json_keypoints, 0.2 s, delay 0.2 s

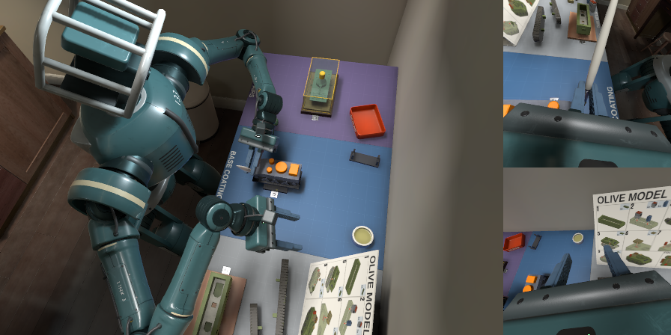R 458 -172 1070, 74 19 -64, 24 -97 -1, 60. L 284 45 917, -14 -82 -56, -98 18 -1, 10. Base. Camera 499 -440 1849, -20 46 -87, 97 24 -9
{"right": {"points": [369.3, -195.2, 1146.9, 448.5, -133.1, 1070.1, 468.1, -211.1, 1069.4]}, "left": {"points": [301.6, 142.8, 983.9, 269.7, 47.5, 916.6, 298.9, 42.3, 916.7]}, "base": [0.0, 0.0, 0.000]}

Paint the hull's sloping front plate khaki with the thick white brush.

{"left": {"points": [305.3, 140.8, 975.9, 278.3, 44.7, 908.5, 298.1, 41.2, 908.6]}, "base": [-0.2, 0.1, 0.000]}
